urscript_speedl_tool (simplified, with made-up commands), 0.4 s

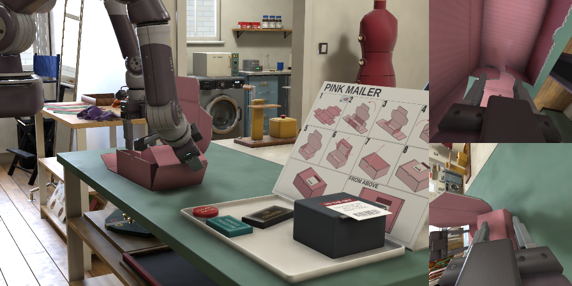R -53 272 1311, 23 57 79, 40 69 -61, 53. L -205 279 1511, 2 100 -1, -84 1 -54, 61. Base. Camera 357, 0 18 98, 100 0 0

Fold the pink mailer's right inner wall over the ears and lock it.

right: speedl(in_tool([-0.034, -0.068, 0.046, -0.53, 0.01, -0.43]), a=5)
right: rq_move(122)
left: speedl(in_tool([0.000, 0.000, 0.000, 0.00, 0.00, 0.00]), a=5)
left: rq_move(89)
set_base([0.000, 0.000, 0.000])
